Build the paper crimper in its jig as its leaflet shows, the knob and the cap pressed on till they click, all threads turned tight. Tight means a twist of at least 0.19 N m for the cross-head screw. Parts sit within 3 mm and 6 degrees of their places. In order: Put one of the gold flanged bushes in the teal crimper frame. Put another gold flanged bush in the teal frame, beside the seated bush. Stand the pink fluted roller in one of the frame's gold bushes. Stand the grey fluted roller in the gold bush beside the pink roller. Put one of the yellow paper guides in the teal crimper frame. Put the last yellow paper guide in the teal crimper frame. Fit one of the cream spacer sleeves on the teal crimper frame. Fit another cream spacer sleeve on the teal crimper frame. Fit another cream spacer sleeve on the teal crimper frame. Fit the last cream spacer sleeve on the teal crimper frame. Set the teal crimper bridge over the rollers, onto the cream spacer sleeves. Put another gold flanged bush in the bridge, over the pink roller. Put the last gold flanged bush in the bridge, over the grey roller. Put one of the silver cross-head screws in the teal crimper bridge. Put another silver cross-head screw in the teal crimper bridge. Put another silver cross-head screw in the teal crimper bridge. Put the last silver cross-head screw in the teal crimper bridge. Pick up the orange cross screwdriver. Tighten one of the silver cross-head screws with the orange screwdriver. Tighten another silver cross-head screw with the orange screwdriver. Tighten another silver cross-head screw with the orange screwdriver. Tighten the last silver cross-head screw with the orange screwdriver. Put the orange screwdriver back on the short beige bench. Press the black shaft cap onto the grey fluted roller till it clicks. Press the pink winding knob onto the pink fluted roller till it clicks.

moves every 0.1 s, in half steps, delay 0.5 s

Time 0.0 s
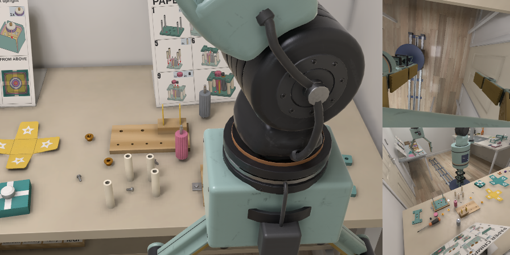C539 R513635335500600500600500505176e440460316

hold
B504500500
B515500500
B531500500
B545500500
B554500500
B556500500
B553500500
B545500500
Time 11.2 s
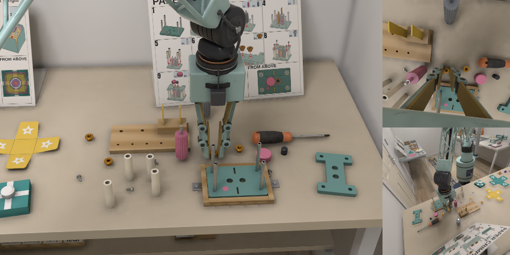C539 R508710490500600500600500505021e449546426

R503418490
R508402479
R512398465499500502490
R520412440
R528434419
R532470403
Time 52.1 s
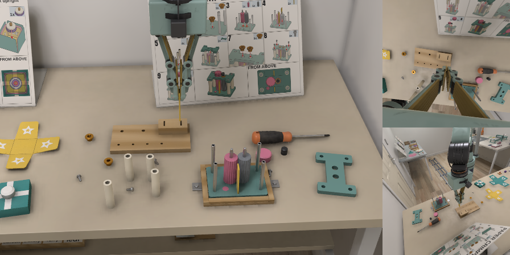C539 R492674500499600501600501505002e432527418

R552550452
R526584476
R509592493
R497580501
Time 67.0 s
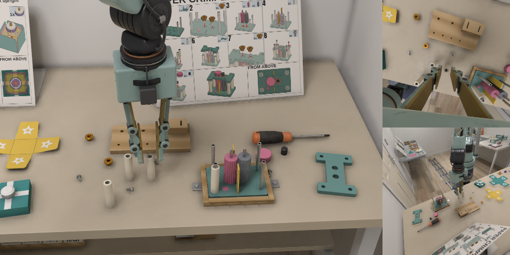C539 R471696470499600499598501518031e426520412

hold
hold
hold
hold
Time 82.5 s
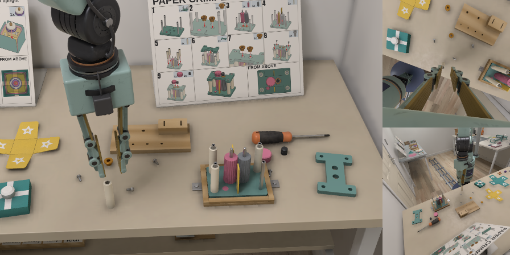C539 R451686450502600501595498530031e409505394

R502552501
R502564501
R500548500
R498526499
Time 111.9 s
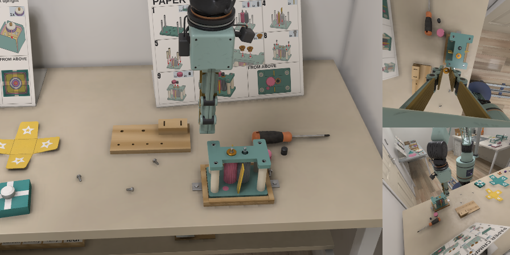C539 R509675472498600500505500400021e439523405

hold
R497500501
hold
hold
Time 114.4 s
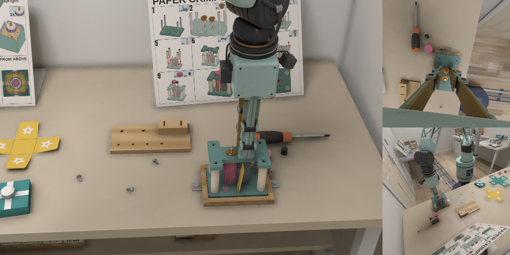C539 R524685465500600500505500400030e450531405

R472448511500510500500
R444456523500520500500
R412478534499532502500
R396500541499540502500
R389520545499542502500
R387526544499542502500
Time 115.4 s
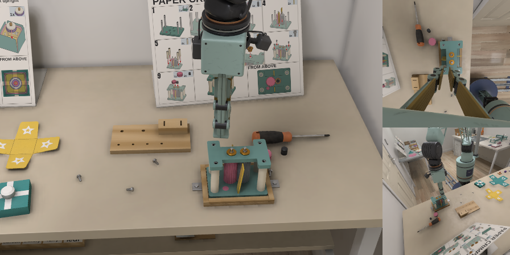C539 R505677473501600500480500402017e436522406

R430562528501526503500
R448544520503520502500
R472520511
hold
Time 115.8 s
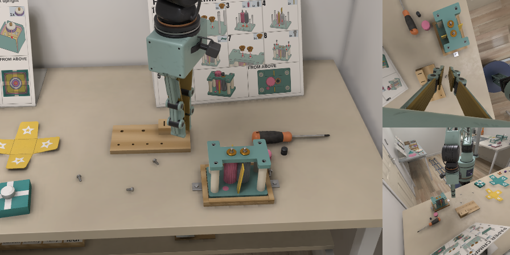C539 R484686481501600499453500412017e427523415

hold
R501500498501500503500
hold
R503504499
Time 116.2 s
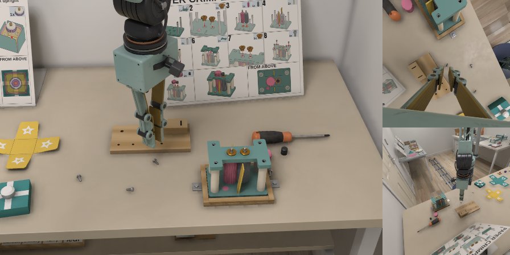C539 R470697486501600499438500421017e424526421

R504514498500504500500
R507526497500510500500
R507542497500512500500
R507552497500512500500
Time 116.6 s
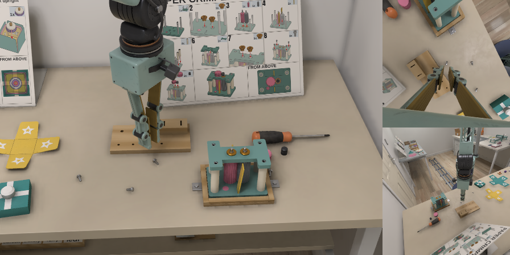C539 R469697487500600500438500421017e424526421

R504550498
R503538499
R500522500
R500512500
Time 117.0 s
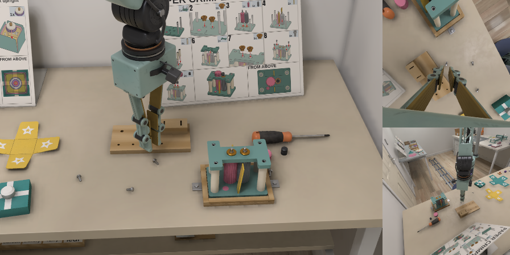C539 R470701486500600500435500424017e427528423

R500506500
hold
hold
R500498500500500500492
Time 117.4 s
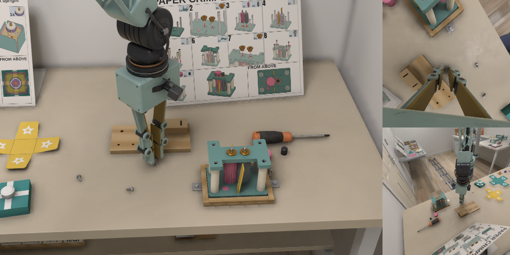C539 R471710486500600499432499427017e430533427

hold
R500500500
hold
R500502500500500500497
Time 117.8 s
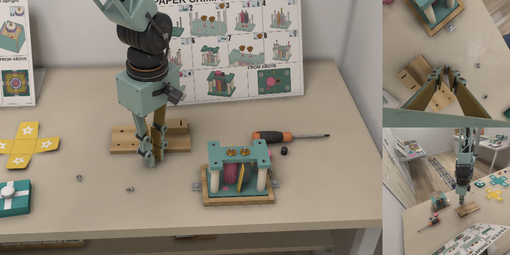C539 R471711486500600500432500427017e430533427

R502502497
R507500492
R511502490
R511502490500500500507
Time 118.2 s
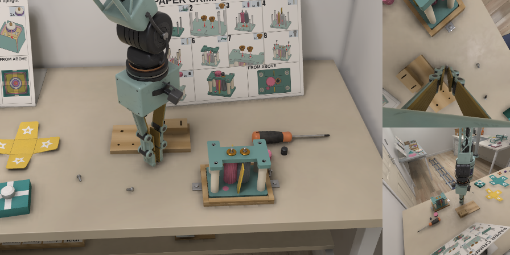C539 R471711486500600500432500427010e430533427

hold
hold
hold
hold
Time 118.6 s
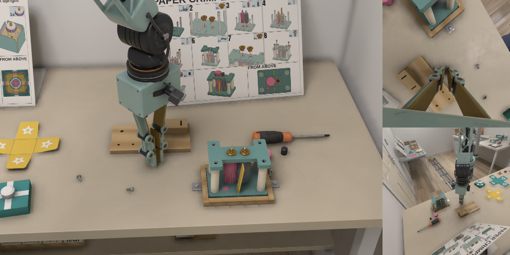C539 R472711485500600500432500427010e431533426

hold
R498500503
R494502506
R492502509
R492502509
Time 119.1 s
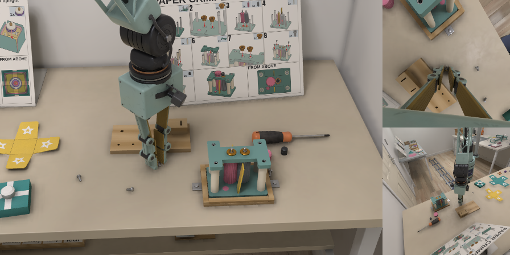C539 R473711484500600500432500427017e431533426

R494504506
hold
hold
R498502499500500500492
R498502499500500500492
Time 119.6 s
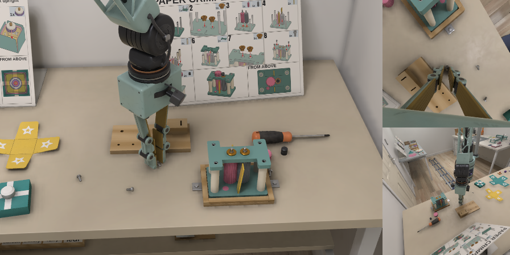C539 R472712485500600500432500427017e430533427

R497502501500500500492
R499502502500500500490
hold
hold
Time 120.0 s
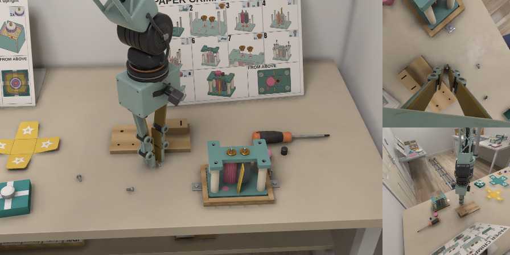C539 R472712485500600500432500427017e430533427

hold
hold
R500498500
R500480500
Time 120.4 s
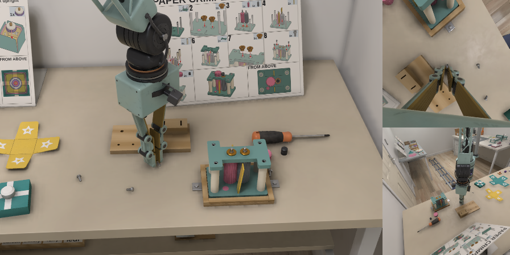C539 R471712486500600500432500427010e430533427

R500458500
R500444500
R502448501
R500468500499500502500
R500488500
hold
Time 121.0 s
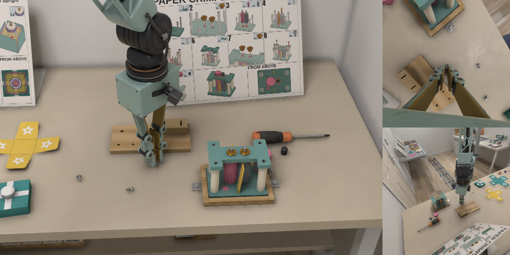C539 R471709486500600500432500427009e429531425

hold
R515486495506502506500
R533468492512506514500
R552446487522508525500
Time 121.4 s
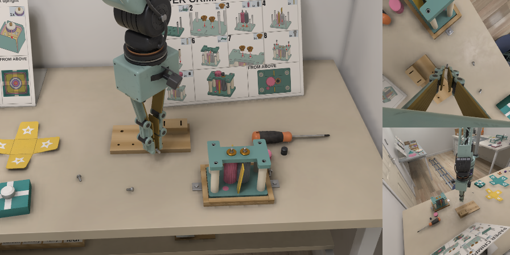C539 R471700486500600500432500427009e426527422

R565434485531510530500
R577428481536514533500
R582428479539514535500
R586440481541514536500
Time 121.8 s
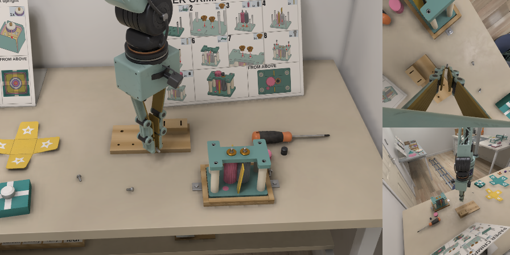C539 R473699485498600502431500427009e429526419

R587452480544514536500
R589466479547516535500
R595476478550518537500
R602484477555518537500
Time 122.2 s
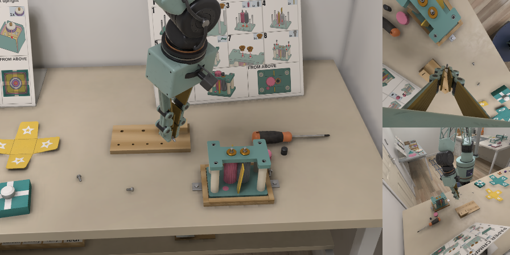C539 R486686482481596522425500433009e442524403

R608490476558520535500
R609494474561520534500
R601508472559520530500
R592526476554518527500
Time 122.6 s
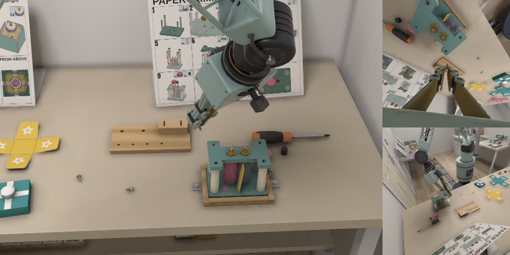C539 R503676478463579549419500441009e462532390

R559540484538514518500
R527546493520508510500
R503534499
hold
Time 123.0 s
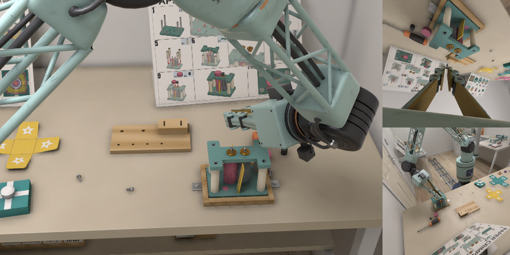C539 R524674473456547577413499451009e488553378

hold
hold
R503506499
R503514499
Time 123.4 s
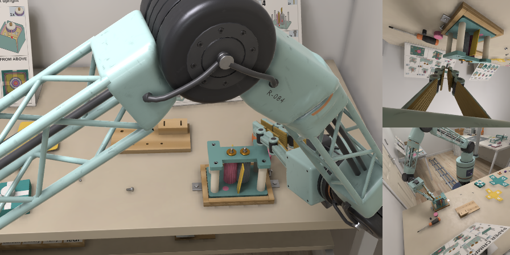C539 R534682470457524587410500456009e500570375

R503518499
R500516500
R500508500500502500500
hold
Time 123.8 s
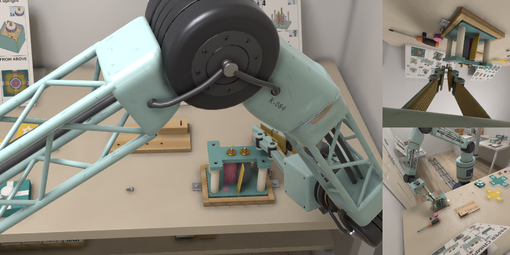C539 R534683470458524587410500457009e500569375

hold
hold
R500500500500500500510
hold
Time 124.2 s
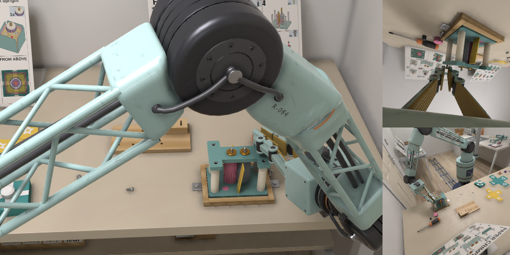C539 R534686470458524587410500457009e501572375

hold
hold
hold
hold
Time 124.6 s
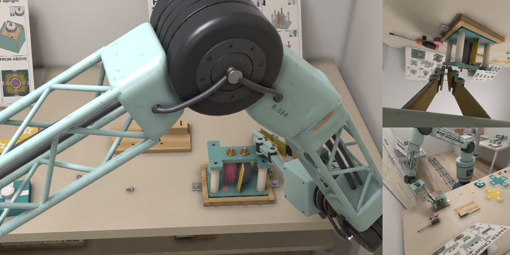C539 R534686470459524588410500457009e501571375

hold
hold
R500482500
R496462500498500499500
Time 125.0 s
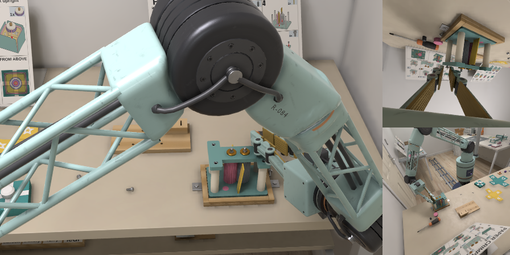C539 R534686470459524588410500457020e501571375

R477448500486498492500
R452450502475498487500
R430464505464498483500
R421486504456498481500
R414500504451498477500
R410504502447498475500
R406504502444496473500
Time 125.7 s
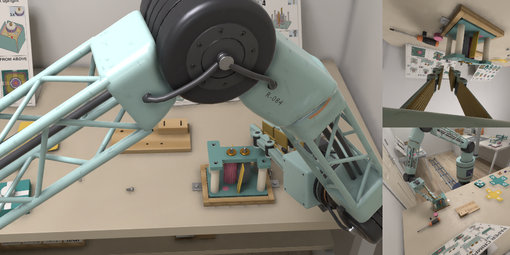C539 R532679470459530586410500457020e493559375

R406508502443496475500
R405512504443496475500
R407518503445496474500
R412520503447496475500
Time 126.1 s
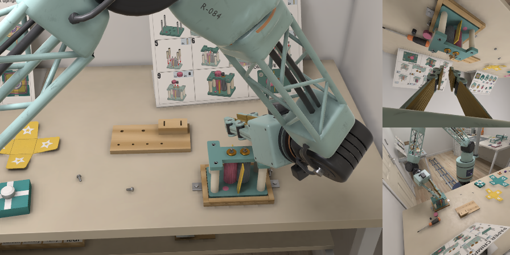C539 R515676471465557574409500458020e471535380

R419522503451498477500
R425522504454498479500
R421522504458498480500
R411526505460498481500
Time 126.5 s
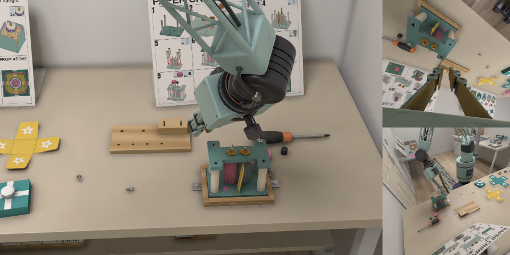C539 R496678471476584548410500457020e445519388

R399530505468498483500
R391534507477498488500
R386534504487498495500
R383534505494498499500
